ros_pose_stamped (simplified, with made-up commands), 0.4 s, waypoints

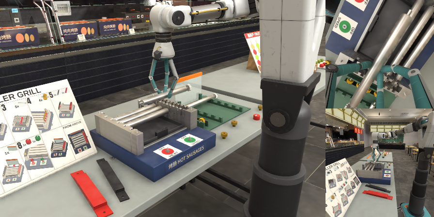R 501 -199 967, 1 0 -100, 99 -14 1, 12, tips 0 -26 199, 4 4 199, -4 4 199. Base. Camera -140 641 1326, 57 -73 -37, -80 -61 -2
pose: {position: {x: 0.5014, y: -0.1988, z: 0.9667}, orientation: {x: 0.756, y: 0.654, z: 0.002, w: 0.002}}
gripper: {position: 0.0123}
thumb: {thumb_x: 0.0000, thumb_y: -0.0264, thumb_z: 0.1988}
index: {index_x: 0.0039, index_y: 0.0038, index_z: 0.1990}
middle: {middle_x: -0.0044, middle_y: 0.0039, middle_z: 0.1989}
base: {forward: 0.0000, left: 0.0000, turn_left: 0.000}

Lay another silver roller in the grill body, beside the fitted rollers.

pose: {position: {x: 0.4970, y: -0.1157, z: 0.9443}, orientation: {x: 0.756, y: 0.654, z: 0.003, w: 0.000}}
gripper: {position: 0.0172}
thumb: {thumb_x: 0.0000, thumb_y: -0.0098, thumb_z: 0.1948}
index: {index_x: -0.0148, index_y: -0.0086, index_z: 0.1891}
middle: {middle_x: 0.0149, middle_y: -0.0088, middle_z: 0.1889}
base: {forward: 0.0000, left: -0.0001, turn_left: 0.000}
